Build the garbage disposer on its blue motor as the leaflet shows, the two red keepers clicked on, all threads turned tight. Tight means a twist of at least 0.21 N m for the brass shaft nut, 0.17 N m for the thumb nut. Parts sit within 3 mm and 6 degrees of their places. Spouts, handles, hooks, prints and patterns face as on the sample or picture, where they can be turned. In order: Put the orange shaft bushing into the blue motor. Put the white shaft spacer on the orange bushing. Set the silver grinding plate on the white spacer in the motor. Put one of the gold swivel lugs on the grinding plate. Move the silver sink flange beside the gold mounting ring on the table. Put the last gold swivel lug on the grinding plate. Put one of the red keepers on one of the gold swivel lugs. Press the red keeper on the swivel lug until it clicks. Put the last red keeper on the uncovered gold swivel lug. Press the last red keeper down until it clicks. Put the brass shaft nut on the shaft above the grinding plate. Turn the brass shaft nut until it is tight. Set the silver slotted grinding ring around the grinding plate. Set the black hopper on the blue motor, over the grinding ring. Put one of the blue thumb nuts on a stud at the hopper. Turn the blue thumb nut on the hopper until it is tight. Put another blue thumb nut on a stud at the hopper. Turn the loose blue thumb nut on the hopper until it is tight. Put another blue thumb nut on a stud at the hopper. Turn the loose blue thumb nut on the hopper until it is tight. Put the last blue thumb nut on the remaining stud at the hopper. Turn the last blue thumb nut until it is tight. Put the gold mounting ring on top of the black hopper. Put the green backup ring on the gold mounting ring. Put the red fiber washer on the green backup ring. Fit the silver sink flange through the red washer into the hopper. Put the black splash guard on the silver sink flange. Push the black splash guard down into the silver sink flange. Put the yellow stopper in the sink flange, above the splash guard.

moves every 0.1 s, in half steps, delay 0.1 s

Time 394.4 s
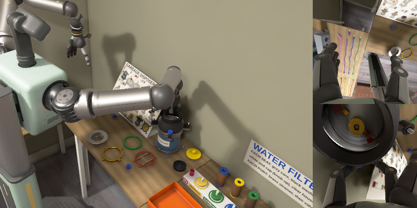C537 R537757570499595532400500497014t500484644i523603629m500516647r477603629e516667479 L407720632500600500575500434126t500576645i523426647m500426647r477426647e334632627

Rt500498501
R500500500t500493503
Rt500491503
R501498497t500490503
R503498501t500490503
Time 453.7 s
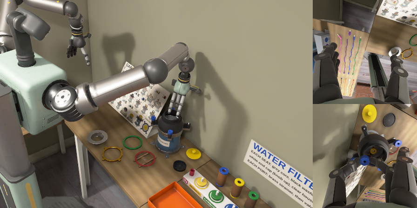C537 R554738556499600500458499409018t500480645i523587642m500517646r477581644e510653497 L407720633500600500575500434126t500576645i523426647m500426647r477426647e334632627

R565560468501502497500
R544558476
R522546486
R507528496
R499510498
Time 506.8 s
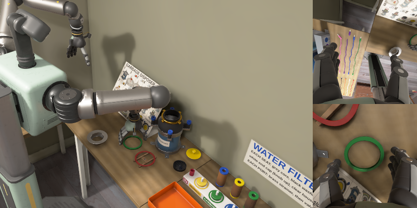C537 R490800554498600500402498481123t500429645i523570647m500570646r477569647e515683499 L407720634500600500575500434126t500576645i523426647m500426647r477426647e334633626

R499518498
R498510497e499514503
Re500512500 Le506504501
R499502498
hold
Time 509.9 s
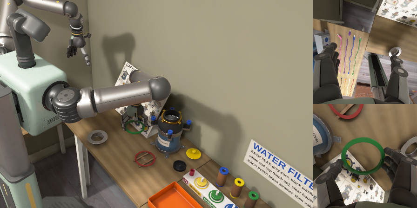C537 R491775561498600500402498481102t500436644i523553646m500556646r477551647e514670498 L407720634500600500575500434126t500576645i523426647m500426647r477426647e334633627

R525400505500512500500e486440490
R537404498500518500500e485436481
R548412490498518501500e487446475
R564424485498518501500e485450474
R577438479500518500500e487460473
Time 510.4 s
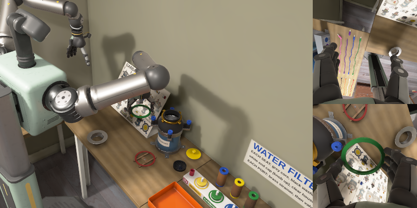C537 R500749562498600500400498493102t500436644i523553646m500556646r477551647e511655492 L407720633500600500575500434126t500576645i523426647m500426647r477426647e334633627

R589454476500520500500
R594472473500518500500
R597488473499512498500
R595502474
R583512477
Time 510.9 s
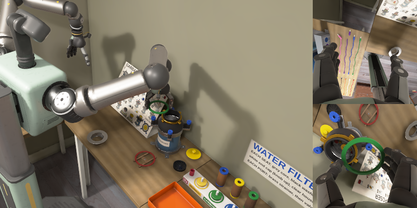C537 R524739556498600500400498509102t500436644i523553646m500556646r477551647e510650485 L407720633500600500575500434126t500576645i523426647m500426647r477426647e334634627

R567518483e503510512
R540522491e503510512
R517520496e504510509
R503512498e502506506
hold
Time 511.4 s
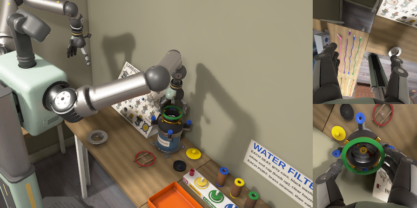C537 R540744553498600500400498509102t500436644i523553646m500556646r477551647e511653487 L407720633500600500575500434126t500576645i523426647m500426647r477426647e334633627

hold
hold
hold
R497500499502500499500
R496504500503500501500
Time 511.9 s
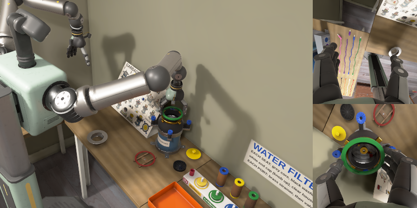C537 R540744553499600500400499509102t500436644i523553646m500556646r477551647e511653487 L407720633500600500575500434126t500576645i523426647m500426647r477426647e334633627

R496506500503500501500
R496506500503500501500
R497506499
R497508499
R497508499
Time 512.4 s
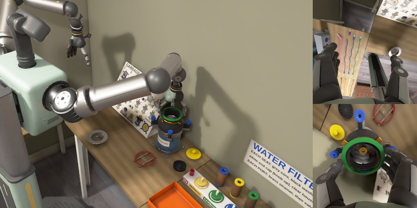C537 R539746553498600502400498509102t500436644i523553646m500556646r477551647e512654485 L407720633500600500575500434126t500576645i523426647m500426647r477426647e334633627

R497508499
R499506498
R499506498
R499506498
hold
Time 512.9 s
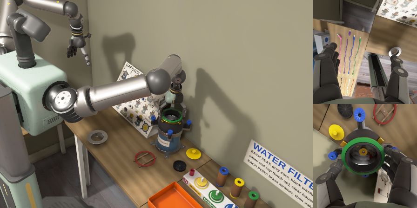C537 R539749553498600502400498509102t500436644i523553646m500556646r477551647e512656486 L407720633500600500575500434126t500576645i523426647m500426647r477426647e334633627

hold
Rt500508502i500496501m500494501r500497500
Rt500503501i500499500m500498500r500499500
Rt500499500i500501500m500501500r500501500
hold
Rt500499500i500501500m500501500r500501500
Ri500501500m500501500r500501500
Rt500497500i500503500m500503500r500503500
Rt500495500i500508500m500506500r500509500
Rt500495500i500511500m500509500r500513500
Rt500495500i500510500m500509500r500511500
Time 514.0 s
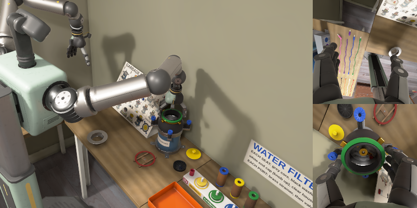C537 R539749553498600502400498509115t500430644i523562646m500563646r477560647e512656486 L407720633500600500575500434126t500576645i523426647m500426647r477426647e334633627

Rt500498501i500507500r500509500
Rt500500501i500504500
Rt500502501
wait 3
R496484498
R495470496
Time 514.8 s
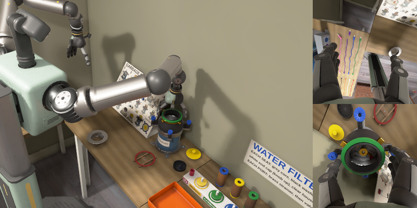C537 R539749553498600502400498509122t500429645i523569646m500569646r477569647e512655486 L407720633500600500575500434126t500576645i523426647m500426647r477426647e334633627

R486468485
R473474470500502500500
R453476449500512500500
R437482431500522500500e496500424
R430498424499528498500e496510419
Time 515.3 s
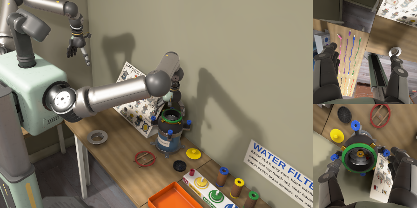C537 R534742547498600502401498513122t500429645i523569646m500569646r477569647e512654477 L407720634500600500575500434126t500576645i523426647m500426647r477426647e334633627

R428518425497530499500e498524427
R434544438497530502500e501534447
R440568448497530502500e503540460
R452586462498520501500e505540475
R462594474500510500500
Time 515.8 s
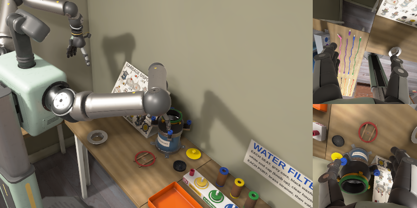C537 R516751530499600501408499539122t500429645i523569646m500569646r477569647e511661458 L407720633500600500575500434126t500576645i523426647m500426647r477426647e334634627

R469598482
R474602486e513550509
R479598490e512562511
R485586491e509560506
R488566493500500500500e507548503
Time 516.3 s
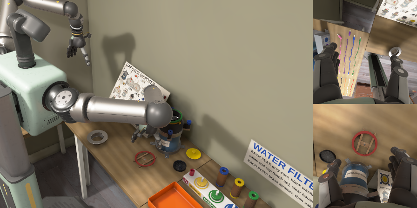C537 R509777525499600501410499543122t500429645i523569646m500569646r477569647e514674458 L407720633500600500575500434126t500576645i523426647m500426647r477426647e334633627

R492544495
R496520498
hold
hold
R500516500
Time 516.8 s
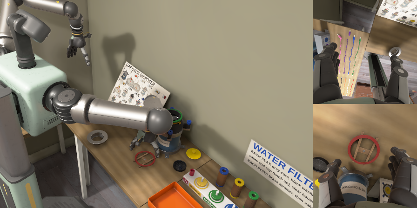C537 R507788524499600501410499543122t500429645i523569646m500569646r477569647e515681459 L407720633500600500575500434126t500576645i523426647m500426647r477426647e334634627

R500536500e503526508 Le507500503
R500548500
R499548498
R499540498
R499528498
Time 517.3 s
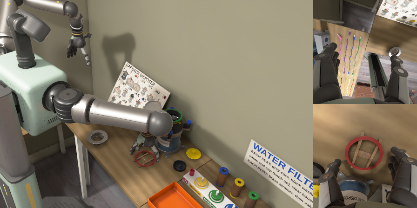C537 R507798524499600500410499543122t500429645i523569646m500569646r477569647e515686461 L408720633500600500575500434126t500576645i523426647m500426647r477426647e334634627

R497514499
hold
hold
hold
Rt500504500i500496500m500495500r500497499
Rt500508500i500492500m500492500r500494499
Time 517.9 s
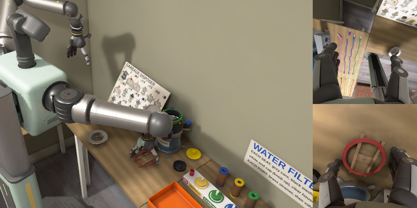C537 R507802524499600500410499543122t500429645i523569646m500569646r477569647e516688462 L407720633500600500575500434126t500576645i523426647m500426647r477426647e334634627

Rt500510500i500490500m500489500r500491500
Rt500510500i500489500m500489500r500490500
Rt500508500i500489500m500489500r500489500
Rt500495500i500495500m500500501r500489500
Ri500499500r500499500
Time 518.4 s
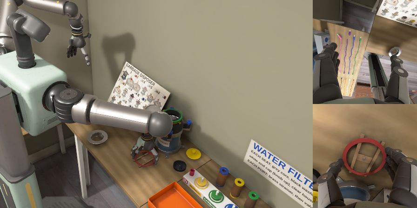C537 R507802524499600501410499543104t500437645i523555646m500559646r477556646e516688462 L407720633500600500575500434126t500576645i523426647m500426647r477426647e334634627

Rt500503501i500499500m500496501
Rt500509502i500497501m500493501r500498501
Rt500512502i500495501m500491501r500495501
Ri500494500m500492500r500494500
Rt500510501i500495500m500491500r500495500
Rm500492500
Ri500497500
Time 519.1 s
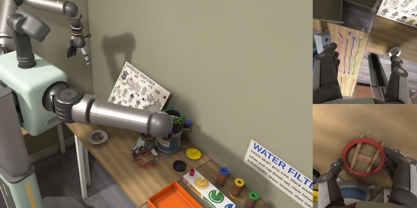C537 R507802524499600501410499543103t500436645i523552647m500557646r477553647e516688462 L407720633500600500575500434126t500576645i523426647m500426647r477426647e334634627

hold
R500490500
R500474500
R500450500
R504424502
R508406502
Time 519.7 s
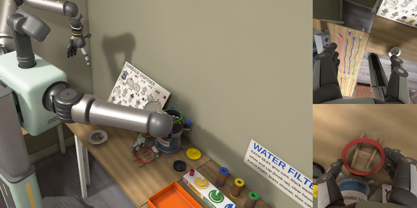C537 R508794524499600501410499543103t500436645i523552647m500557646r477554647e515686460 L407720633500600500575500434126t500576645i523426647m500426647r477426647e334634627

R509398503500498500500e494462487
R507394503500494500500e494460487
R505394504500488500500e494462494
R509394506498484501500e496452500
R512396511498482501500e494436513
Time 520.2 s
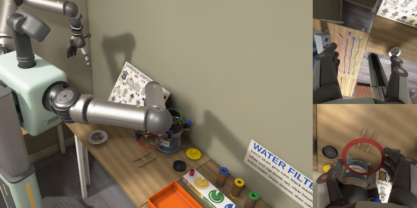C537 R510767525499600501407499537103t500436645i523552647m500557646r477554647e513676454 L407720633500600500575500434126t500576645i523426647m500426647r477426647e334634627

R521400522499480498500e492426522
R531406533499480498500e492424536
R545422545500482500500e493430552
R558442557500482500500e497444569
R569464567500482500500e501462583
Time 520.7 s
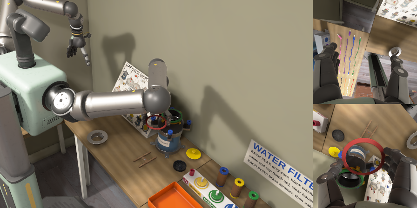C537 R520743534499600501402499520103t500436645i523552647m500557646r477554647e511658460 L407720633500600500575500434126t500576645i523426647m500426647r477426647e334634627

R572484570500482500500e502476592
R569500567500488500500
R558512557
R539518539501498497500
R522520519
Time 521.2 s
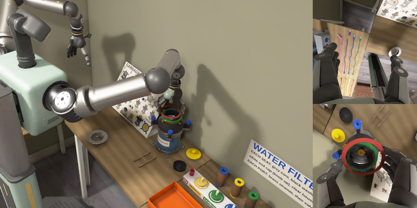C537 R538741551498600500400498510103t500436645i523552647m500557646r477554647e511653482 L408720634500600500575500434126t500576645i523426647m500426647r477426647e334634627

R508516505
R500506500
hold
hold
R497500499
R497502499
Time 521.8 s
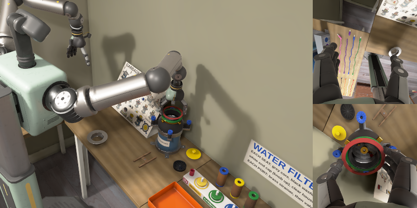C537 R540744553499600500400499509103t500436645i523552647m500557646r477554647e512654486 L407720633500600500575500434126t500576645i523426647m500426647r477426647e334634627

R496506498503500501500
R496508498
R496508498
R496506498
R497508499
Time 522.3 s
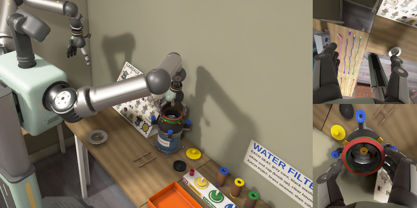C537 R540746553499600501400499509103t500436645i523552647m500557646r477554647e512655486 L407720633500600500575500434126t500576645i523426647m500426647r477426647e334634627

R497508499
R497506499
hold
hold
R499500498t500508501i500497500m500494501r500497500
Rt500503500i500499500m500498500r500499500
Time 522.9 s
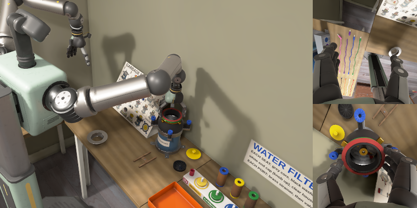C537 R539748553499600501400499509103t500436645i523552646m500557646r477554646e512656486 L407720633500600500575500434126t500576645i523426647m500426647r477426647e334634627

Rt500499500i500501500m500501500r500501500
hold
Rt500499500i500501500m500501500r500501500
Rt500499500i500501500m500501500r500501500
Rt500497500i500503500m500503500r500503500
Rt500495500i500510500m500506500r500509500
Rt500495500i500514500m500508500r500511500
Rt500497501i500512500m500508500r500510500
Rr500507500
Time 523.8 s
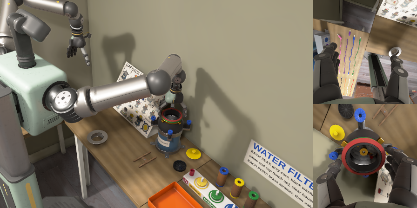C537 R540748553499600501400499509116t500430644i523562647m500564646r477562647e512657486 L407720633500600500575500434126t500576645i523426647m500426647r477426647e334634627

hold
Rt500501500r500501500
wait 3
R496484498t500497500i500503500m500502500r500503500
R492470498
R476464499r500502500
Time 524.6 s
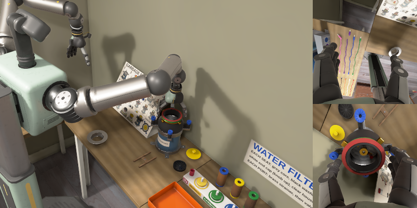C537 R539747553499600501400499509123t500429645i523570646m500570646r477569647e512656485 L407720633500600500575500434126t500576645i523426647m500426647r477426647e334634627

R454470499
R425472501e494482487
R403474501e493482485
R391478501e493482490
R388488501e490476499
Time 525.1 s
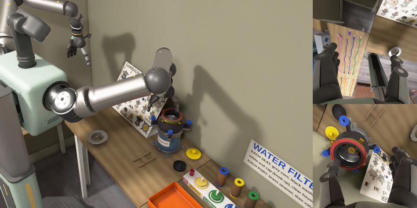C537 R525740553499600502400499509126t500427645i523572646m500571646r477572646e511652481 L407720633500600500575500434126t500576645i523426647m500426647r477426647e334634627

R390506502e490478511
R390526502e497494521
R401546505499498503500
R411562505499496503500
R413570506498496501500
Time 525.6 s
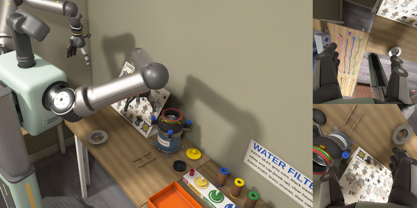C537 R496744554499600501400499509126t500427645i523572646m500571646r477572646e510649484 L407720633500600500575500434126t500576645i523426647m500426647r477426647e334633627

R411570505500496500500
R409566506
R408562505501498502500
R405560504500496500500
R403558505500496500500
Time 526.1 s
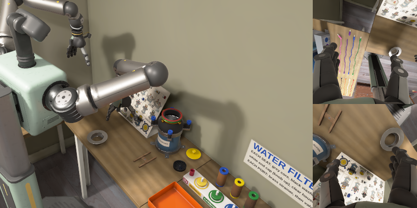C537 R470764556499600501400499506126t500427645i523572646m500571646r477572646e509659506 L407720634500600500575500434126t500576645i523426647m500426647r477426647e334633627

R403556505
R405556504498498501500
R411554503
R421552503501498502500
R449546502
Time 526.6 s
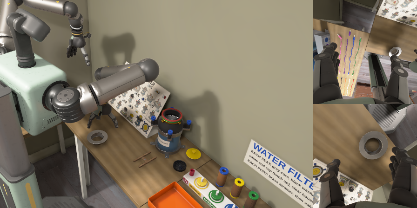C537 R447778558499600500400499503126t500427645i523572646m500571646r477572646e502668526 L407720634500600500575500434126t500576645i523426647m500426647r477426647e334633627

R477536498e483528525
R493520497
hold
hold
hold
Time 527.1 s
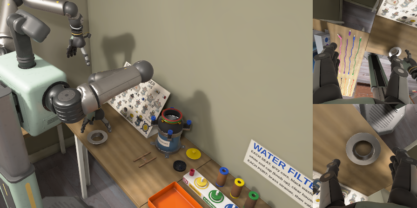C537 R440786558499600500400499503126t500427645i523572646m500571646r477572646e498674533 L407720634500600500575500434126t500576645i523426647m500426647r477426647e334634627

hold
hold
R502500496
hold
hold
hold
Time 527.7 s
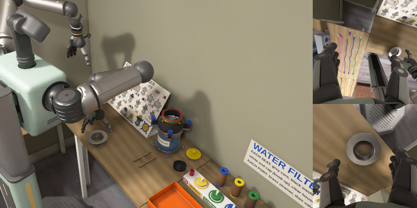C537 R440786558499600500400499503126t500427645i523572646m500571646r477572646e498675533 L407720634500600500575500434126t500576645i523426647m500426647r477426647e334634627

R500516496
R501534494499498498500
R500544493
R501542494
R501536494
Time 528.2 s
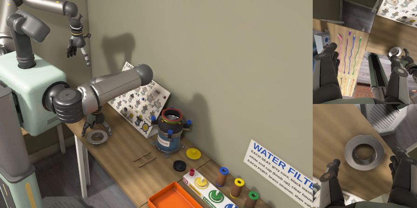C537 R440794557499600500400499502126t500427645i523572646m500571646r477572646e497679534 L407720634500600500575500434126t500576645i523426647m500426647r477426647e334634627

R500528496
R499516498
R499504498
hold
hold
Rt500502500i500497500m500497500r500498500
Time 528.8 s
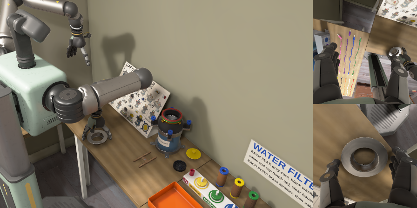C537 R440799557499600500400499502126t500427645i523572646m500571646r477572646e497685535 L407720634500600500575500434126t500576645i523426647m500426647r477426647e334634627

Rt500506500i500494500m500493500r500494500
Rt500509500i500491500m500491500r500491500
Rt500510500i500490500m500490500r500490500
Rt500509500i500490500m500490500r500490500
Rt500507500i500489500m500494500r500490500
Rt500498501i500499500m500497501r500500501
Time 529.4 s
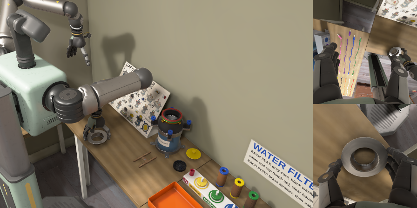C537 R440799557499600500400499502107t500436645i523556646m500560646r477557647e497685535 L407720634500600500575500434126t500576645i523426647m500426647r477426647e334634627

Rt500505503i500500501m500494502r500500501
Rt500513503i500498501m500491502r500497501
Rt500516503i500494502r500494501
Rt500517501i500491501m500488501r500491500
Rm500487501
Ri500492500m500486501
Rm500487501
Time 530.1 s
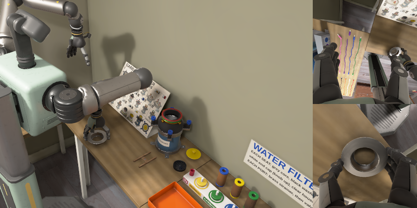C537 R440799557500600500400500502105t500437646i523555647m500559647r477556647e497685535 L407720634500600500575500434126t500576645i523426647m500426647r477426647e334634627

hold
R501494497
R501480497
R502464499
R512450497e511458484
R528442496e518446472
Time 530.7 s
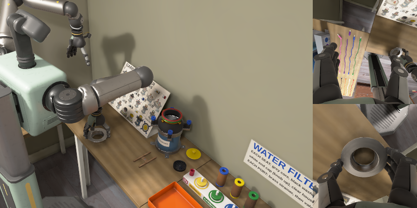C537 R441794557499600500400499502105t500437645i523555647m500559646r477556647e498682534 L407720634500600500575500434126t500576645i523426647m500426647r477426647e334634627

R552434495
R571432495
R582430495
R585430495
R584428494
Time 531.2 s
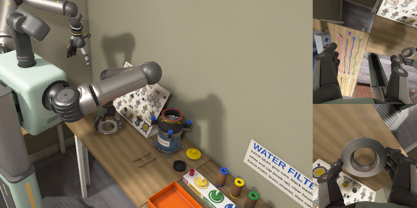C537 R458776557499600500400499502105t500437645i523555647m500559646r477556647e506667519 L407720634500600500575500434126t500576645i523426647m500426647r477426647e334633627

R579428494500498500500e514452422
R579424497e507452426
R578420495e503458431
R573418496e500462438
R571418495501498497500e495466448
